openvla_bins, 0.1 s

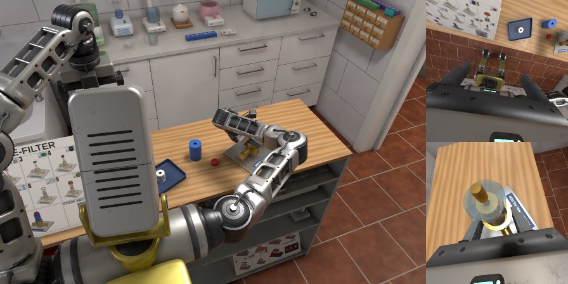R 161 -10 1255, 61 34 71, 43 62 -66, 58. L -277 -83 767, -1 73 69, 94 -23 26, 110. Base. Camera 931, 1 -73 -68

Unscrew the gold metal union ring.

128 128 128 128 107 107 122 128 128 128 128 128 128 255 128 128 128
